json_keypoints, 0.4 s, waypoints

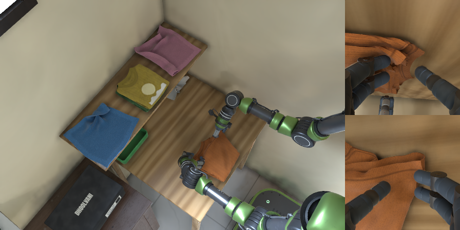R 553 -120 848, 0 9 -100, -3 -100 -9, 28, tips 0 -23 145, 12 22 146, -12 22 147. L 579 55 831, 0 -61 -79, 100 0 0, 30, tips 0 24 146, 12 -23 147, -12 -23 147. Base. Camera 282 552 2493, 29 -34 -90, -81 -58 -4
{"right": {"points": [552.8, -130.5, 967.1, 553.4, -95.9, 849.7, 551.9, -143.9, 845.4], "thumb": [0.0, -23.3, 145.1], "index": [11.5, 22.2, 146.4], "middle": [-11.5, 21.8, 146.5]}, "left": {"points": [579.2, 128.3, 925.3, 604.2, 54.6, 830.6, 554.5, 54.4, 830.7], "thumb": [0.0, 23.9, 145.6], "index": [11.5, -22.8, 146.7], "middle": [-11.5, -22.8, 146.5]}, "base": [0.0, 0.0, 0.000]}

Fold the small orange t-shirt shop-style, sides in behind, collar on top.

{"right": {"points": [552.1, -126.7, 965.1, 552.9, -90.9, 848.0, 551.9, -138.7, 843.3], "thumb": [0.0, -23.2, 145.2], "index": [11.5, 22.1, 146.4], "middle": [-11.5, 21.7, 146.6]}, "left": {"points": [579.2, 128.2, 925.0, 604.5, 54.5, 830.4, 554.3, 54.2, 830.5], "thumb": [0.0, 24.2, 145.7], "index": [11.5, -22.9, 146.9], "middle": [-11.5, -23.1, 146.6]}}
